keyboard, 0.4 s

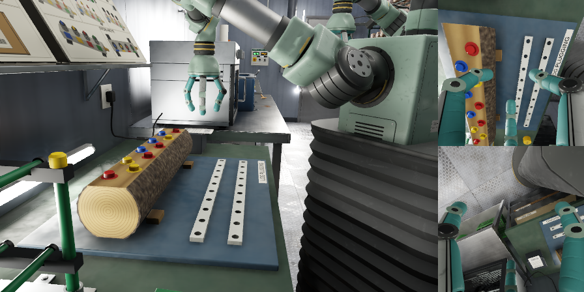R 391 -7 1079, 0 100 0, -88 0 -47, 142, tips 0 -82 147, 71 41 147, -71 41 147. L -42 132 915, -1 100 0, 88 0 48, 65, tips 0 41 147, 35 -20 147, -35 -20 147. Base. Camera 331, 1 26 97, 100 -2 0

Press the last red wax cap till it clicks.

L> d25 r13 s12
